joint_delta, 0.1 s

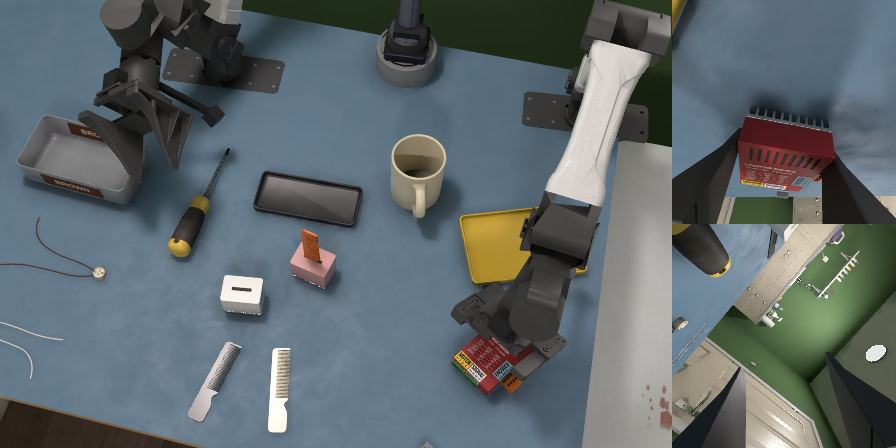R joints -26 -44 168 -26 55 32, 350 -311 1038, 98 16 -13, -5 80 60, 75. L joints 11 26 98 33 79 -25, 483 202 918, 35 -27 -90, 62 79 1, 75. Camera 963 69 2070, -48 -10 -87, -17 99 -2

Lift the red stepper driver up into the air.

L500500500501500500480
